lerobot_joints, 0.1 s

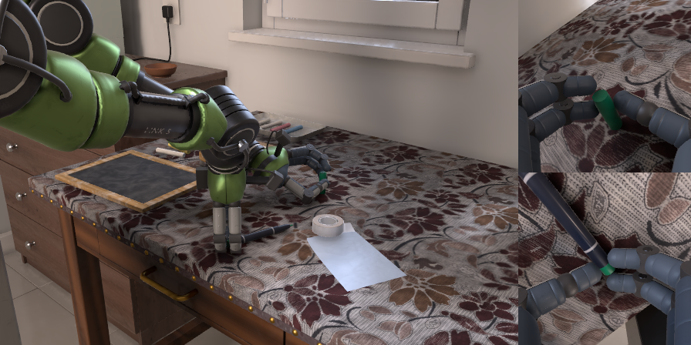R joints -6 -36 109 34 -45 124, 260 -160 1, 0 0 -100, -73 -69 0, 4, tips 0 -11 130, 12 11 132, -12 8 131. L joints -28 15 43 80 -49 -32, 537 -160 31, 69 -68 -24, -71 -56 -43, 12, tips 0 16 130, 12 -15 131, -12 -11 131. Torso joints 703. Camera -262 -691 418, 69 62 -37, 66 -75 -1
{"right_j1.pos": -5.7, "right_j2.pos": -35.7, "right_j3.pos": 109.1, "right_j4.pos": 33.6, "right_j5.pos": -44.9, "right_j6.pos": 124.2, "right_grip.pos": 3, "right_thumb_x.pos": 0.0, "right_thumb_y.pos": -11.2, "right_thumb_z.pos": 129.6, "right_index_x.pos": 11.5, "right_index_y.pos": 11.2, "right_index_z.pos": 131.6, "right_middle_x.pos": -11.5, "right_middle_y.pos": 8.5, "right_middle_z.pos": 130.8, "left_j1.pos": -28.1, "left_j2.pos": 14.8, "left_j3.pos": 42.6, "left_j4.pos": 80.1, "left_j5.pos": -49.1, "left_j6.pos": -31.9, "left_grip.pos": 9, "left_thumb_x.pos": 0.0, "left_thumb_y.pos": 15.9, "left_thumb_z.pos": 129.5, "left_index_x.pos": 11.5, "left_index_y.pos": -15.1, "left_index_z.pos": 130.8, "left_middle_x.pos": -11.5, "left_middle_y.pos": -10.7, "left_middle_z.pos": 130.7, "t1.pos": 703.3}

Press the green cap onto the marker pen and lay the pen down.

{"right_j1.pos": -5.7, "right_j2.pos": -35.7, "right_j3.pos": 108.9, "right_j4.pos": 33.6, "right_j5.pos": -44.9, "right_j6.pos": 124.2, "right_grip.pos": 1, "right_thumb_x.pos": 0.0, "right_thumb_y.pos": -9.2, "right_thumb_z.pos": 128.6, "right_index_x.pos": 11.5, "right_index_y.pos": 8.2, "right_index_z.pos": 129.6, "right_middle_x.pos": -11.5, "right_middle_y.pos": 7.4, "right_middle_z.pos": 129.8, "left_j1.pos": -28.1, "left_j2.pos": 14.8, "left_j3.pos": 42.5, "left_j4.pos": 80.1, "left_j5.pos": -49.1, "left_j6.pos": -32.0, "left_grip.pos": 0, "left_thumb_x.pos": 0.0, "left_thumb_y.pos": 9.9, "left_thumb_z.pos": 127.5, "left_index_x.pos": 11.5, "left_index_y.pos": -10.1, "left_index_z.pos": 129.9, "left_middle_x.pos": -11.5, "left_middle_y.pos": -9.7, "left_middle_z.pos": 129.7, "t1.pos": 703.2}
